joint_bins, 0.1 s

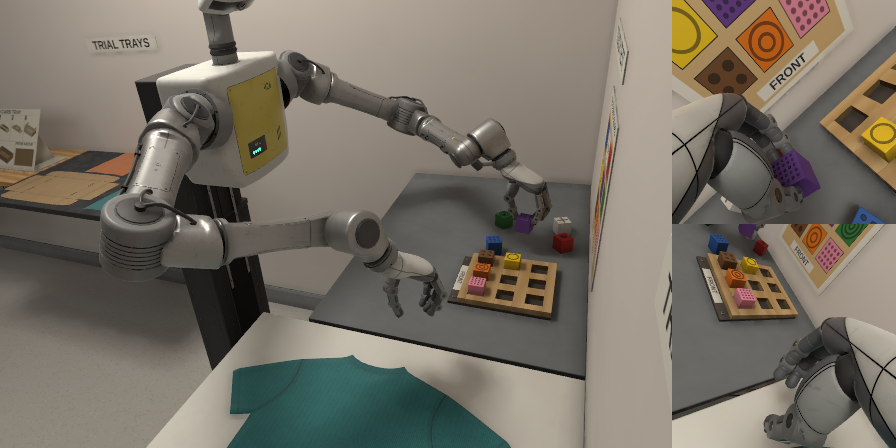R joints 48 74 -68 121 57 -40 28, 584 -266 912, -2 0 -100, 76 64 -2, 38, tips 14 24 134, 25 78 136, 7 78 136, -11 79 131. L joints 47 43 -53 92 36 -61 46, 746 207 884, 2 0 -100, -98 19 -2, 31, tips 15 -28 133, 25 -75 135, 7 -75 135, -11 -70 131. Torso joints 758. Base. Camera 831 -1017 1528, -41 78 -47, 91 41 -11

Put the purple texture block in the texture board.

128 128 128 128 128 128 128 94 128 128 128 128 128 128 128 128 128 128 128 128 129 121 128 128 122 122 137 40 128 128 128 128 128 128 128 128 128 128 128 128 128 128 128 128
